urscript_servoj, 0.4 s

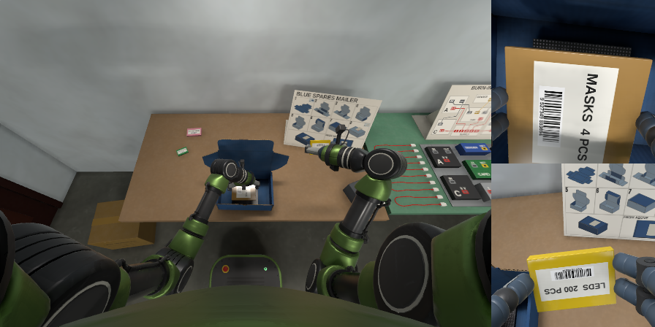R joints 24 -5 140 55 -102 79, 490 -261 1202, 71 0 -71, 0 -100 0, 64, tips 0 -41 145, 12 40 147, -12 41 146. L joints -22 0 96 34 -76 107, 460 7 924, 12 2 -99, 0 -100 -2, 104, tips 0 61 146, 12 -60 147, -12 -60 147. Torso joints 781. Base. Head 0 60. Camera 99 -2 1770, 50 0 -87, 0 -100 0
servoj([0.4111, -0.0937, 2.4461, 0.9637, -1.7829, 1.3706]) # right
rq_move(125) # right
set_thumb([0.000, -0.041, 0.145]) # right
set_index([0.012, 0.040, 0.147]) # right
set_middle([-0.012, 0.041, 0.146]) # right
servoj([-0.3921, -0.0051, 1.6839, 0.6002, -1.3250, 1.8726]) # left
rq_move(44) # left
set_thumb([0.000, 0.061, 0.146]) # left
set_index([0.012, -0.060, 0.147]) # left
set_middle([-0.012, -0.060, 0.147]) # left
set_torso([0.781])
set_base([0.000, 0.000, 0.0000])
set_head([-0.0015, 1.0488])

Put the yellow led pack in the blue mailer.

servoj([0.4129, -0.0950, 2.4474, 0.9658, -1.7835, 1.3697]) # right
rq_move(155) # right
set_thumb([0.000, -0.029, 0.143]) # right
set_index([0.012, 0.028, 0.146]) # right
set_middle([-0.012, 0.030, 0.145]) # right
servoj([-0.3765, 0.0761, 1.4142, 0.6652, -1.2470, 1.7944]) # left
rq_move(74) # left
set_thumb([0.000, 0.049, 0.148]) # left
set_index([0.012, -0.051, 0.149]) # left
set_middle([-0.012, -0.052, 0.149]) # left
set_base([0.000, 0.000, -0.0002])
